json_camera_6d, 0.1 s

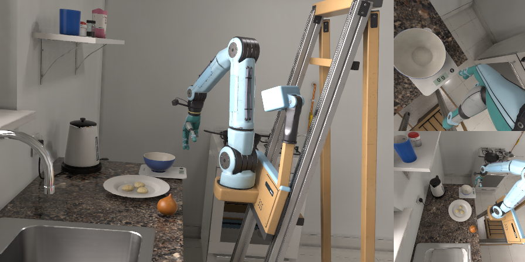R -31 58 1900, 11 94 -31, -35 33 88, 96, tips 15 -12 123, 24 106 124, 7 105 125, -10 40 66, -21 38 59. Camera 600, 9 -98 -20
{"arm": {"position": [-0.031, 0.058, 1.900], "rotation": [-0.930, -0.016, -0.368, -0.353, 0.327, 0.877], "gripper": 0.096, "thumb": [0.015, -0.012, 0.123], "index": [0.024, 0.106, 0.124], "middle": [0.007, 0.105, 0.125], "ring": [-0.010, 0.040, 0.066], "little": [-0.021, 0.038, 0.059]}}

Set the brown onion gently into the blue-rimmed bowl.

{"arm": {"position": [-0.038, 0.059, 1.888], "rotation": [-0.930, -0.014, -0.368, -0.353, 0.320, 0.879], "gripper": 0.092, "thumb": [0.015, -0.005, 0.125], "index": [0.024, 0.101, 0.125], "middle": [0.007, 0.100, 0.126], "ring": [-0.010, 0.040, 0.066], "little": [-0.021, 0.039, 0.060]}}
